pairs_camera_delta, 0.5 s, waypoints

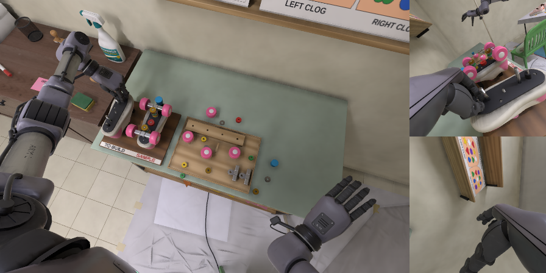R 369 165 547, 82 -18 54, 18 -82 -54, 96, tips 15 -12 123, 26 105 124, 5 106 125, -16 106 122, -40 102 103. L -352 -160 840, 7 46 88, -95 -23 20, 2, tips 15 -38 124, 21 -56 126, 5 -55 125, -12 -43 56, -28 -40 51. Base. Head 33 69. Camera 869, 0 -36 -93

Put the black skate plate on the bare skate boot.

R: position x=+0 y=+0 z=+0 middle middle_x=+0 middle_y=+0 middle_z=+0 ring ring_x=+0 ring_y=+0 ring_z=+0 | L: position x=+0 y=+2 z=+7 rotation rx=+0.0 ry=-0.1 rz=+0.1 grip=-2 thumb thumb_x=+3 thumb_y=-24 thumb_z=-10 index index_x=-1 index_y=+15 index_z=-6 middle middle_x=+0 middle_y=+13 middle_z=-7 ring ring_x=+0 ring_y=+0 ring_z=+0 little little_x=+0 little_y=+0 little_z=+0 | base forward=+0 left=+0 turn_left=+0.0 | head pan=-0.2 tilt=-0.1
